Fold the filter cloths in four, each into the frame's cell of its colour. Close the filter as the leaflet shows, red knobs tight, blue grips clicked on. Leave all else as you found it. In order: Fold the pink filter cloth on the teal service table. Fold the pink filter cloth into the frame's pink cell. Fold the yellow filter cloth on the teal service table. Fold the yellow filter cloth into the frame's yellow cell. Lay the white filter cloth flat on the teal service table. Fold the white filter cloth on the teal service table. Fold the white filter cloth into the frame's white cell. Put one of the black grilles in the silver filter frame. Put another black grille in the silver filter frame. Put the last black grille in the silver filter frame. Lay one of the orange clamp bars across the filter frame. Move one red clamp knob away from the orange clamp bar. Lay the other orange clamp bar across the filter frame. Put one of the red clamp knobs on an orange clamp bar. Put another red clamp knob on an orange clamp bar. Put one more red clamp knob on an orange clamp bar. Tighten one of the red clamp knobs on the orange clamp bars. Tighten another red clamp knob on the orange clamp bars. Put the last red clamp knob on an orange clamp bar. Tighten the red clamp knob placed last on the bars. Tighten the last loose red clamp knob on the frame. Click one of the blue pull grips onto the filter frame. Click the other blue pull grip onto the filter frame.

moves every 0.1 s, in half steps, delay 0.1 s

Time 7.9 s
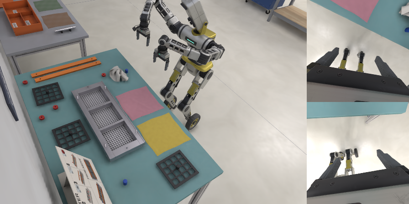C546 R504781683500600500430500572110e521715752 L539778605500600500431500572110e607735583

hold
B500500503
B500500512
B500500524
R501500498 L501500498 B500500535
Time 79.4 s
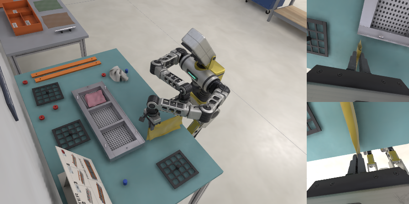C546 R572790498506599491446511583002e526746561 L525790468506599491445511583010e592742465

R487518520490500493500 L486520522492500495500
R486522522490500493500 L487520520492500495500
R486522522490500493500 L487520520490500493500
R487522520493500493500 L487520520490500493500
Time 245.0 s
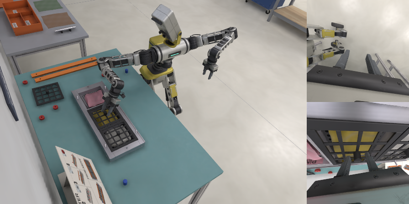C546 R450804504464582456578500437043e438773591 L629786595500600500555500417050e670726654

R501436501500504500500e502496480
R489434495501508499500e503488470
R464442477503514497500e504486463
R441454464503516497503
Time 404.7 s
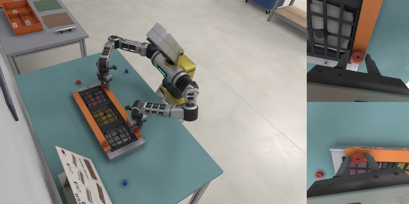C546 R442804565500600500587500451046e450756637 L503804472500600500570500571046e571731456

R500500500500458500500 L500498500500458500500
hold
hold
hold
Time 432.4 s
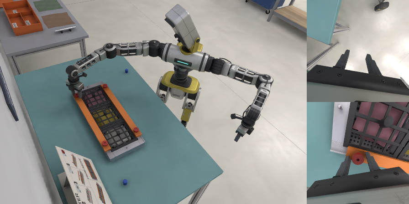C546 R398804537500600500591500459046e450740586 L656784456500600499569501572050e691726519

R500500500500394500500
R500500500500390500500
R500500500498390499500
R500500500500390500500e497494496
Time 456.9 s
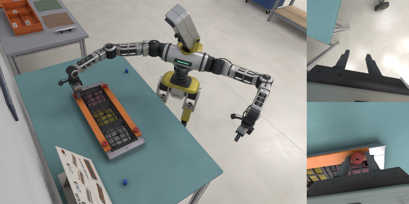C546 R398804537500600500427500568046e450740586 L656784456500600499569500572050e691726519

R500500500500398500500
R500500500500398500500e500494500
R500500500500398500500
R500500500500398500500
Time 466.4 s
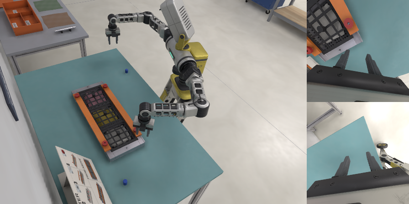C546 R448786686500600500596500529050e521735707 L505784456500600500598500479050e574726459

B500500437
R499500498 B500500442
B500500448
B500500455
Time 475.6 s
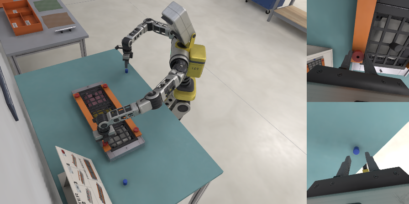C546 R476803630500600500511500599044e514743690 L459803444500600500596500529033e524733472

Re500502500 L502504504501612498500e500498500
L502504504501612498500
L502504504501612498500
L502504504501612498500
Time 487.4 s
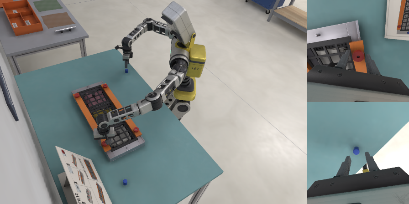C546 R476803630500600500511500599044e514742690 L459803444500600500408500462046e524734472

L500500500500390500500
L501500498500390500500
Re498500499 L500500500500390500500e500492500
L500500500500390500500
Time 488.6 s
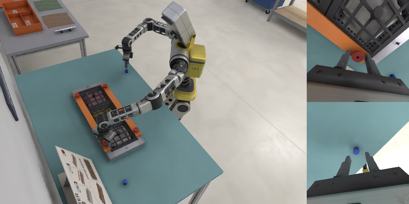C546 R476803630500600500511500599044e514742690 L460803444500600500596500472046e524733472

L499500502500390500500
L502502501500390500500
L500500500500390500500
L500498500500390500500
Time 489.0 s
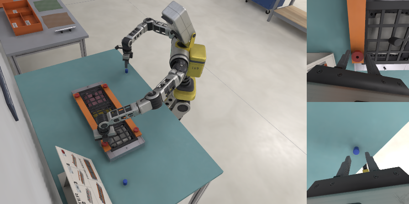C546 R476803630500600500511500599044e514742690 L460804444500600500586500551046e524733472

L499500502500390500500
L500500500500390500500e496492505
L500500500500390500500
L500498500500414500500
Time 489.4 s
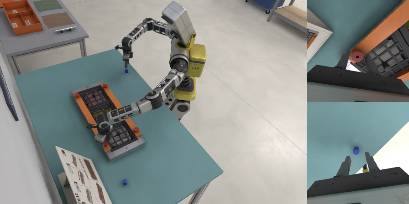C546 R476803630500600500511500599044e514742690 L460804444500600500521500598046e524731472

L502502501500458500500
hold
hold
hold
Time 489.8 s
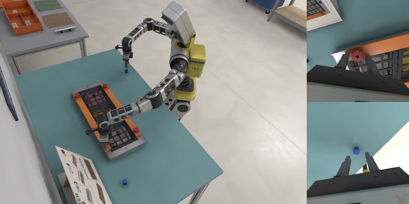C546 R476803630500600500511500599044e514742690 L460804444500600500492500600046e524731472

L500500500500500500474
hold
hold
L499500502
hold
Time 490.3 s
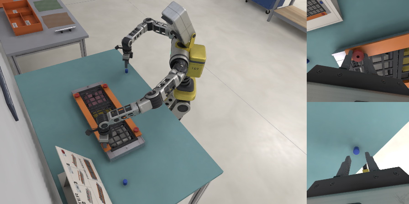C546 R476803630500600500511500599044e514742690 L460804444500600500492500600032e524731472

hold
hold
L499500502501546498500
L499500502501592498500
L499500502500610500500
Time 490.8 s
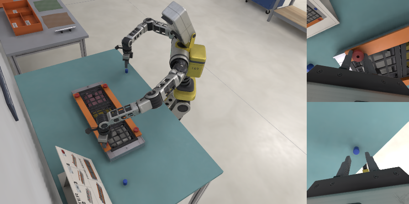C546 R476803630500600500511500599044e514742690 L460804444500600500524500597032e524732473

L499500502500610500500
L500500503501612498500
L500500503501612498500
L500500503501612498500
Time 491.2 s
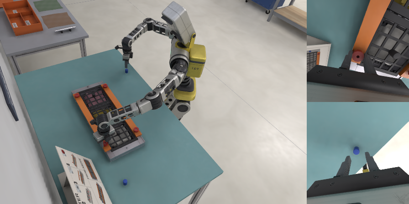C546 R476803629500600500511500599044e514742690 L459804444500600500588500548032e524733472

L500498503501612498500
Re498500499 L502498504501610498500e500496500
L502498504501610498500
L502498504501612498500
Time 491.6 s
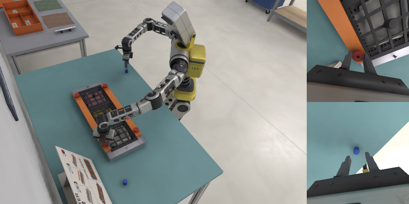C546 R476803629500600500511500599044e514742690 L459804443500600500595500469032e524733472

L502498504501612498500
L504498505501612498500
L505498504501612498500
L505498504500610500500
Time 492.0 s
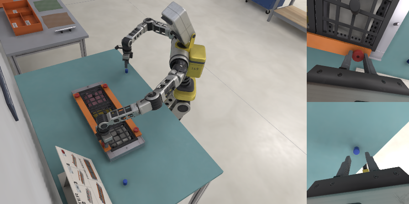C546 R475803629500600500511500599044e514742690 L459804444499600500541500409032e524734472

L503498502498610499500
L503498502498612499500e500498503
L504498501498612499500
L504498501498610499500
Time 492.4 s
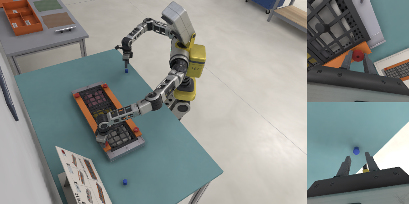C546 R475803629500600500511500599044e514742690 L459804444499600500461500408032e524734472

L504498501498610499500
L503498500498612499500
L503498500498612499500
L503498500498610499500
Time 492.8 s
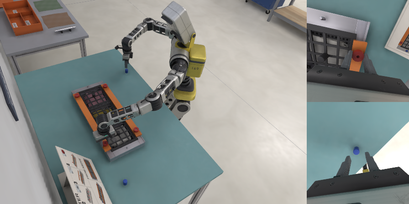C546 R476803630500600500511500599044e514742690 L459804444500600500406500466032e524735472

L503498500500610500500
L501498498500610500500e501496498
L501498498500610500500
L501498498500610500500
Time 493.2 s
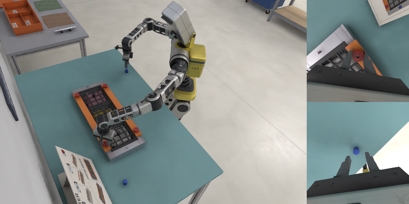C546 R476803630500600500511500599044e514742690 L460804444500600500411500546032e524735472

L500498500500602500500
L500498500500564500500
L500498500500524500500
hold
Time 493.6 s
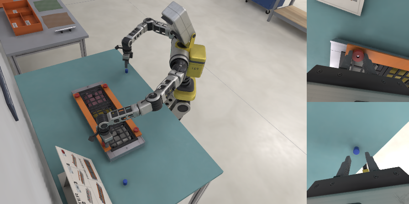C546 R476803629500600500511500599044e514742690 L460804444500600500443500582032e525735472

hold
L500498500500500500514
hold
L500498500
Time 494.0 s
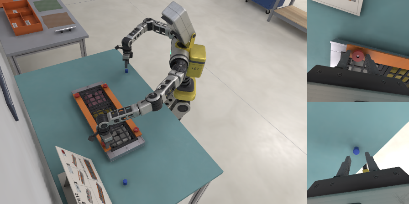C546 R476803630500600500511500599044e514742690 L460804444500600500443500582046e525735472

hold
L500500500500492500500
L500500500500454500500
L500500500500414500500
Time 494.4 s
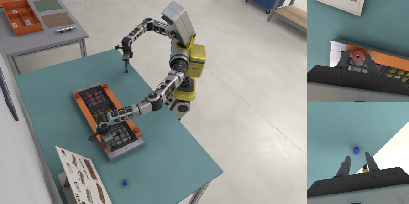C546 R476803630500600500511500599044e514742690 L460804444500600500432500574046e525735472

L500500500500394500500
L500500500500390500500e498494499
L500500500500390500500
L499500502500390500500
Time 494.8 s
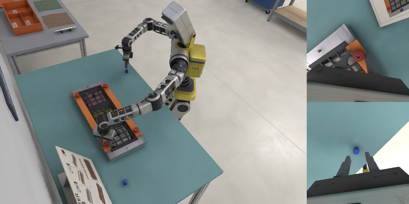C546 R476803630500600500511500599044e514742690 L460803444500600500400500502046e524734472

L500502500500390500500
L500500500500390500500
L501500498500390500500
L501500498498390499500e498494499
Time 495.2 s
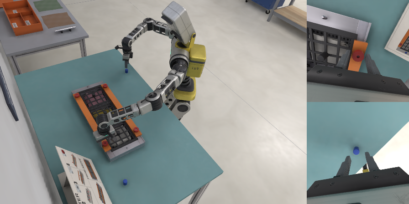C546 R476803630500600500511500599044e514742690 L460804444500600501430500428046e524735472

L500500500498390499500
L499498502500390500500
L500500500500390500500
L500500500500390500500
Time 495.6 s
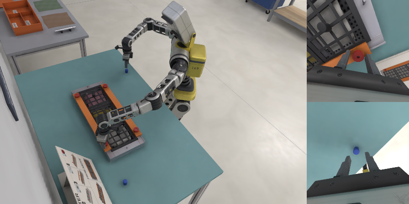C546 R476803630500600500511500599044e514742690 L460804444500600500505500400046e524734472

L500500500500390500500
Re498500499 L500500500500390500500e500492500
L501500498500390500500
L500498500500390500500
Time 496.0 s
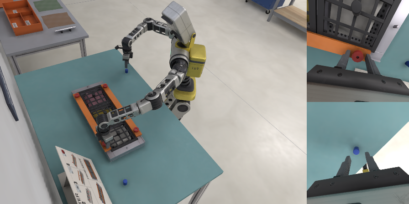C546 R476803630500600500511500599044e514742690 L460804444500600501577500436046e524733472

L500500500498390499500
L500500500498390499500
L500500500500390500500
L500500500500390500500
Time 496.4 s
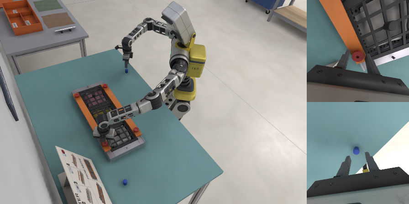C546 R476803630500600500511500599044e514742690 L460804444500600500599500513046e524733472

L500500500500390500500
Re498500499 L500502500500390500500e499492502
L500500500500390500500
L499498502500390500500
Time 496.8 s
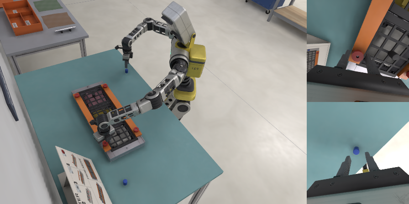C546 R476803630500600500511500599044e514742690 L460804444500600500558500581046e524732472

L500500500500390500500
L500502500500398500500
L500502500500436500500
L500502500500476500500
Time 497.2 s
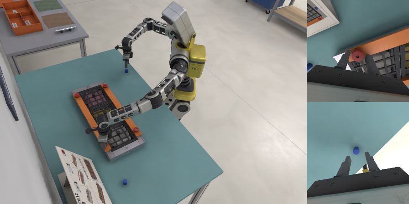C546 R476803630500600500511500599044e514742690 L459804444500600500494500600046e524732472

hold
hold
L500500500500502500474
hold
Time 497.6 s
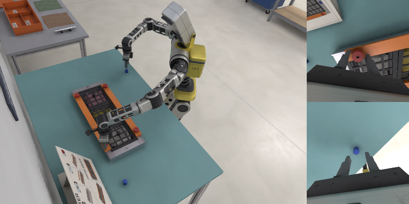C546 R476803630500600500511500599044e514742690 L459804444500600500492500600044e524732472

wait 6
L502502501
hold
hold
L502502501500544500500
L502502501500590500500
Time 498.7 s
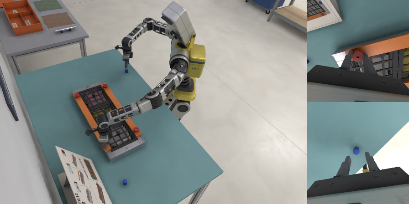C546 R476803630500600500511500599044e514742690 L459804444500600500504500600032e524732472

L500502503500610500500
L500502503500612500500
L500502503500612500500
L502502501500612500500e496496502
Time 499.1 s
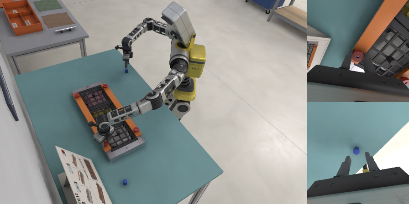C546 R476803629500600500511500599044e514742690 L459804444500600500576500565032e524733472

L500502503500612500500
L500502503500612500500
L500502503500612500500
L500502503500610500500
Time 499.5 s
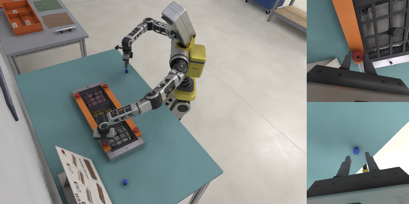C546 R476803629500600500511500599044e514742690 L459804444500600500599500489032e524733472

L500502503500610500500
L502502501500612500500
L503502502500612500500
L503502502500612500500
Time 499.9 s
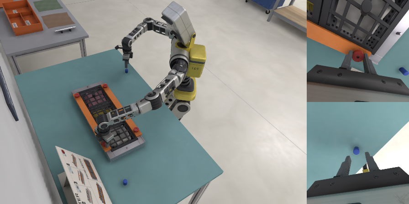C546 R476803630500600500511500599044e514742690 L459804444500600500560500420032e524734472

L503502502500612500500
L502502501500612500500
L502502501500612500500
L502502501500612500500e501498498
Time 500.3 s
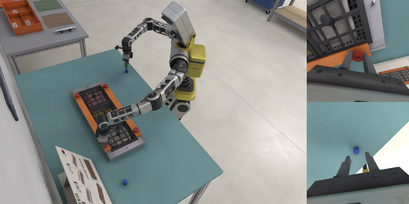C546 R476803630500600500511500599044e514742690 L459804444500600500481500402032e524734472

Re502508501 L502502501500610500500
L502502501500610500500
L502502501500612500500
L502500501500612500500e501496498
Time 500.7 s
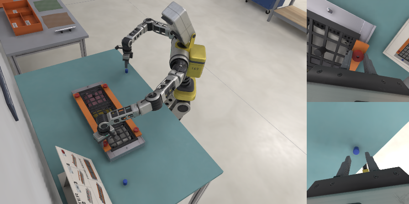C546 R476803630500600500511500599044e514743690 L459804444500600500415500447032e524735472

L502500501500610500500
L502500501500610500500
L502500501500610500500
L502500501500612500500
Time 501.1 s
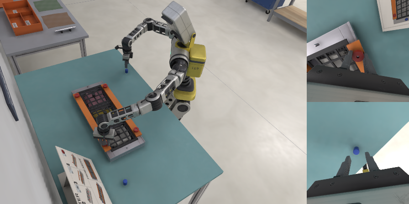C546 R476803630500600500511500599044e514742690 L459804444500600500403500526032e525735472

L502500501500612500500
L502500501500602500500
L502500501500564500500
L502500501500524500500
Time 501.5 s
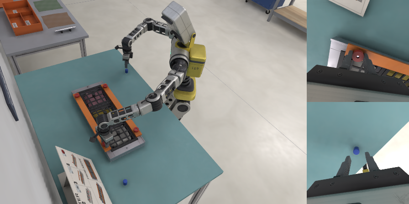C546 R476803630500600500511500599044e514742690 L459804444500600500442500581032e525735472

hold
hold
L502500501500500500514
hold
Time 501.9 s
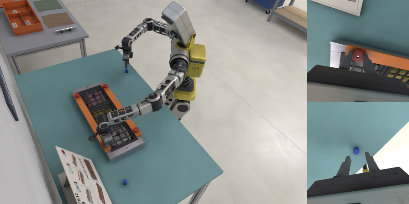C546 R476803630500600500511500599044e514742690 L460804444500600500444500583046e525735472

hold
L498500499
L498500499500492500500
L499500502500454500500
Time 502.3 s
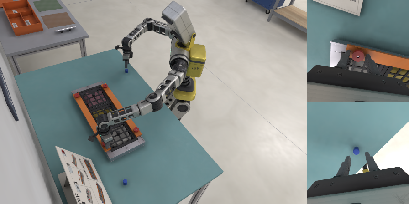C546 R476803630500600500511500599044e514742690 L460804444500600500442500581046e525735472

Re498500499 L500500500500412500500e497492500
L500500500500394500500
L500498500500390500500
L500500500500390500500
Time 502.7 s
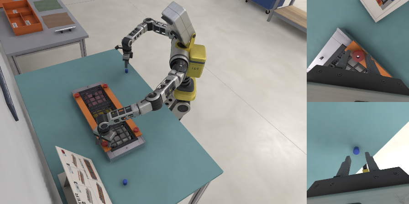C546 R476803630500600500511500599044e514742690 L459804444500600500403500523046e524734472

L500500500500390500500
L500500500500390500500
L500500500500390500500
L500500500500390500500
